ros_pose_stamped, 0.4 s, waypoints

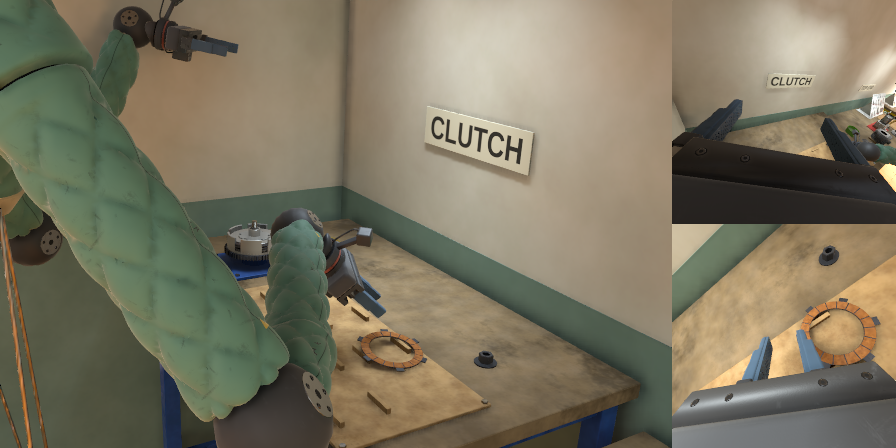R 721 -174 895, 69 -21 -69, -46 -86 -20, 35. L 720 350 1299, 74 -65 -18, -66 -75 2, 110. Camera -54 -1024 1416, 59 74 -31, 79 -61 4
right_pose: {position: {x: 0.7215, y: -0.1738, z: 0.8951}, orientation: {x: 0.881, y: -0.262, z: 0.394, w: 0.003}}
right_gripper: {position: 0.0351}
left_pose: {position: {x: 0.7198, y: 0.3495, z: 1.2987}, orientation: {x: 0.722, y: -0.264, z: 0.596, w: 0.232}}
left_gripper: {position: 0.1100}

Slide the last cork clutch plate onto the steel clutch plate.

right_pose: {position: {x: 0.7201, y: -0.1986, z: 0.8836}, orientation: {x: 0.881, y: -0.262, z: 0.394, w: 0.003}}
left_pose: {position: {x: 0.7196, y: 0.3495, z: 1.2988}, orientation: {x: 0.718, y: -0.264, z: 0.599, w: 0.234}}
